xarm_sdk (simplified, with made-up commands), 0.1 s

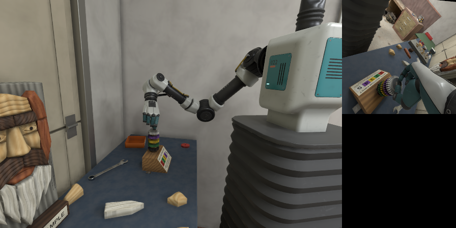R 446 -284 1019, 7 1 -100, -6 100 0, 5, tips 18 33 106, 18 60 108, 6 45 63, -10 43 56, -22 42 51. Base. Camera 494 480 1275, -17 -96 -23, -99 16 4
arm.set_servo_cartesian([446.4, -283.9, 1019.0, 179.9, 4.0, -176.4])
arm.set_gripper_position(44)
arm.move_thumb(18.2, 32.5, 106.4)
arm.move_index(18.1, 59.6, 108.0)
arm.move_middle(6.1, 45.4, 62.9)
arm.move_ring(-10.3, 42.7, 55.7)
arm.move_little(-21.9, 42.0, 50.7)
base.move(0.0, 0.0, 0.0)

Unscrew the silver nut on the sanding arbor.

arm.set_servo_cartesian([446.8, -283.6, 1018.5, 180.2, 4.0, -176.7])
arm.set_gripper_position(0)
arm.move_thumb(18.3, 40.5, 102.0)
arm.move_index(19.8, 50.8, 103.7)
arm.move_middle(6.1, 44.6, 63.5)
arm.move_ring(-10.6, 43.2, 55.5)
arm.move_little(-21.2, 41.1, 51.3)
base.move(0.1, 0.1, 0.0)
